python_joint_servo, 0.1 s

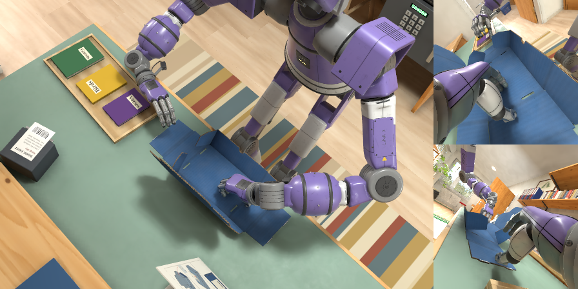R joints 21 47 -16 79 143 -69 -115, 382 -217 790, 24 72 -65, 20 62 76, 52, tips 15 14 124, 21 80 125, 4 80 125, -13 80 122. L joints 51 45 -49 102 77 -61 -54, 394 111 752, 0 -1 -100, -3 100 -1, 55, tips 15 -11 124, 21 -82 126, 4 -81 125, -13 -80 121. Torso joints 430. Base. Camera 961 435 2167, -40 -30 -87, -70 71 7
right.servo_j([0.364, 0.823, -0.277, 1.381, 2.501, -1.206, -1.999])
right.gripper.move(0.052)
right.move_thumb(0.015, 0.014, 0.124)
right.move_index(0.021, 0.080, 0.125)
right.move_middle(0.004, 0.080, 0.125)
right.move_ring(-0.013, 0.080, 0.122)
left.servo_j([0.888, 0.778, -0.863, 1.784, 1.343, -1.069, -0.949])
left.gripper.move(0.055)
left.move_thumb(0.015, -0.011, 0.124)
left.move_index(0.021, -0.082, 0.126)
left.move_middle(0.004, -0.081, 0.125)
left.move_ring(-0.013, -0.080, 0.121)
torso.move(0.430)
base.move(0.000, 0.000, 0.000)

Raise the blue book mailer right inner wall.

right.servo_j([0.390, 0.770, -0.280, 1.316, 2.451, -1.232, -2.012])
right.move_thumb(0.015, 0.013, 0.124)
left.servo_j([0.878, 0.771, -0.871, 1.749, 1.340, -1.060, -0.977])
left.gripper.move(0.053)
left.move_thumb(0.012, -0.012, 0.125)
left.move_index(0.021, -0.078, 0.126)
left.move_middle(0.004, -0.082, 0.126)
left.move_ring(-0.013, -0.081, 0.122)
